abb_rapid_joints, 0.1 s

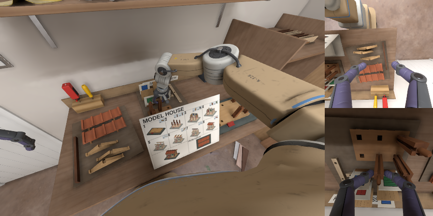R joints 89 10 -111 55 -61 -1 48, 553 -190 121, 26 0 -96, 0 100 0, 22, tips 0 -20 146, 0 19 146. L joints 148 42 -122 124 -75 38 76, 308 296 366, 0 0 -100, -1 100 0, 60, tips 0 38 146, 0 -38 147. Torso joints 629. Base. Head -21 50. Camera 89 -27 644, 60 -23 -77, -36 -93 0
T_ROB_R: MoveAbsJ [88.7,9.7,-111.0,55.0,-61.1,-0.7,48.2], vmax, fine, tool0;
T_ROB_R: g_MoveTo 22.4;
T_ROB_R: Set_thumb [0.0,-19.5,145.5];
T_ROB_R: Set_index [0.0,19.5,146.4];
T_ROB_L: MoveAbsJ [147.6,41.9,-122.5,124.5,-74.7,38.2,76.1], vmax, fine, tool0;
T_ROB_L: g_MoveTo 59.6;
T_ROB_L: Set_thumb [0.0,38.3,146.2];
T_ROB_L: Set_index [0.0,-37.9,146.8];
Set_torso [629.2];
Set_base [0.0,0.0,0.0];
Set_head [-21.2,50.0];

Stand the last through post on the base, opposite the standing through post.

T_ROB_R: g_MoveTo 3.1;
T_ROB_R: Set_thumb [0.0,-8.9,142.3];
T_ROB_R: Set_index [0.0,3.3,140.7];
T_ROB_L: g_MoveTo 60.1;
T_ROB_L: Set_thumb [0.0,38.3,146.7];
T_ROB_L: Set_index [0.0,-38.5,146.9];
Set_base [-0.1,0.3,0.0];
